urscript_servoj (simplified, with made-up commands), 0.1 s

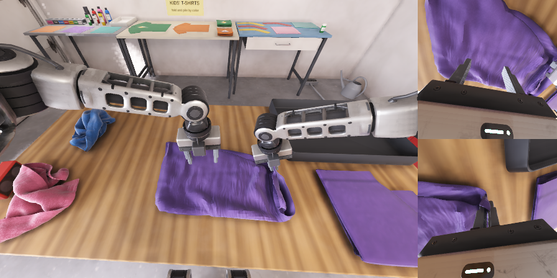R joints 85 35 -117 98 73 -82 -109, 420 -233 35, -1 -37 -93, -3 -93 37, 5. L joints 91 19 -107 100 89 -70 82, 400 19 112, 0 -7 -100, 2 -100 7, 70. Torso joints 448. Base. Head 0 48. Camera 119 0 519, 67 0 -74, 0 -100 0
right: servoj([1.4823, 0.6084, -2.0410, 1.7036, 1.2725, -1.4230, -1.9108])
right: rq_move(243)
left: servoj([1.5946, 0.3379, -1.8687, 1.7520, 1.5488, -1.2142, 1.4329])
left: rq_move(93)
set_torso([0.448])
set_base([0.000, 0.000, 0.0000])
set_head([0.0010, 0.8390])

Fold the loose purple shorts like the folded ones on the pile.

right: servoj([1.4828, 0.6083, -2.0413, 1.7044, 1.2724, -1.4242, -1.9101])
right: rq_move(245)
left: servoj([1.5833, 0.2648, -1.8530, 1.7514, 1.5456, -1.2098, 1.5068])
